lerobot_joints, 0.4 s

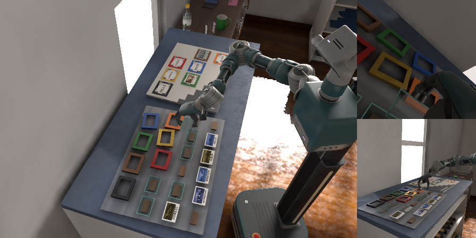R joints 68 61 -80 120 39 -84 83, 518 -220 73, -1 -2 -100, 93 -37 0, 49, tips 15 12 124, 24 76 125, 6 76 125, -10 42 56, -22 41 51. Torso joints 714. Base. Camera 672 680 1144, -8 -65 -75, -99 11 1
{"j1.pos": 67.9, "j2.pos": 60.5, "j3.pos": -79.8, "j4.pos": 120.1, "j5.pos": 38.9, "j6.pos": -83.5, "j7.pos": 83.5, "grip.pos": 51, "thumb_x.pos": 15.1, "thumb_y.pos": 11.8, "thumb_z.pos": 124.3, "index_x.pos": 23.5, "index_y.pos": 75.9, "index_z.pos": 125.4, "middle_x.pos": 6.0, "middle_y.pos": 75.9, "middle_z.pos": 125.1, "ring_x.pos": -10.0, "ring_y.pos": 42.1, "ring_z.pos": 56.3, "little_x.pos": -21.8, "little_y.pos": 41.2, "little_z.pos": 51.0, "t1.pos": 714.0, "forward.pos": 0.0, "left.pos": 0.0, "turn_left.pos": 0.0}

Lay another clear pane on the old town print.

{"j1.pos": 65.1, "j2.pos": 75.8, "j3.pos": -77.3, "j4.pos": 119.0, "j5.pos": 43.6, "j6.pos": -71.7, "j7.pos": 73.6, "grip.pos": 36, "thumb_x.pos": 16.0, "thumb_y.pos": 27.3, "thumb_z.pos": 122.4, "index_x.pos": 22.8, "index_y.pos": 67.9, "index_z.pos": 124.3, "middle_x.pos": 5.8, "middle_y.pos": 69.0, "middle_z.pos": 123.2, "ring_x.pos": -10.5, "ring_y.pos": 41.5, "ring_z.pos": 56.9, "little_x.pos": -21.0, "little_y.pos": 40.4, "little_z.pos": 51.5, "t1.pos": 714.0, "forward.pos": -0.1, "left.pos": -0.1, "turn_left.pos": 0.0}
